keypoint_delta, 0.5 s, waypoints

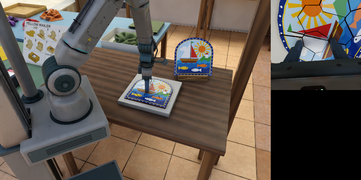R 40 649 866, 1 100 0, -8 0 -100, 64. Base. Camera 690, -2 62 79, 100 3 0

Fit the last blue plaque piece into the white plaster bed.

R491447494503500536497500464 B500500500
